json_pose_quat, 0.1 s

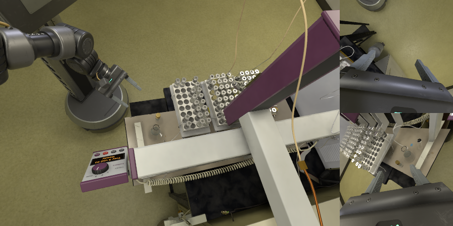R 566 -114 1132, 73 16 -66, -7 -95 -31, 72. L 498 538 1287, 0 0 -100, 0 100 0, 110. Camera 794 -339 1769, -10 37 -92, 83 54 12
{"right": {"position": [0.566, -0.114, 1.132], "rotation": [0.131, -0.907, 0.094, -0.390], "gripper": 0.072}, "left": {"position": [0.498, 0.538, 1.287], "rotation": [0.000, 0.000, -1.000, 0.000], "gripper": 0.110}}

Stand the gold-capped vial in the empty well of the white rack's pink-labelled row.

{"right": {"position": [0.582, -0.099, 1.102], "rotation": [0.084, -0.892, -0.032, -0.444], "gripper": 0.069}}
